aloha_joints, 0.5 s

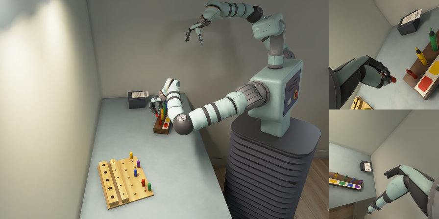R joints 141 40 -89 80 -110 101 -141, 490 21 496, 0 0 -100, 100 0 0, 81, tips 13 -10 103, 18 89 104, 3 90 105. L joints 47 64 -34 111 74 -102 95, 538 304 158, 0 0 -100, -96 -29 0, 4, tips 13 -31 104, 20 -48 105, 5 -47 105. Torso joints 244. Base. Camera -313 1270 934, 55 -66 -51, -78 -63 -2
[0.829, 1.122, -0.601, 1.936, 1.299, -1.776, 1.661, 0.05, 0.013, -0.031, 0.104, 0.020, -0.048, 0.105, 0.005, -0.047, 0.105, 2.466, 0.702, -1.555, 1.404, -1.921, 1.757, -2.467, 1.00, 0.013, -0.010, 0.103, 0.018, 0.089, 0.104, 0.003, 0.090, 0.105, 0.244, 0.000, 0.000, 0.000]

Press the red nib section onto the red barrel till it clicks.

[0.904, 1.016, -0.655, 1.898, 1.279, -1.808, 1.659, 0.00, 0.013, -0.035, 0.103, 0.019, -0.045, 0.104, 0.005, -0.045, 0.104, 2.466, 0.702, -1.554, 1.404, -1.921, 1.758, -2.466, 1.00, 0.013, -0.010, 0.103, 0.018, 0.089, 0.104, 0.003, 0.090, 0.105, 0.244, 0.000, 0.000, 0.000]
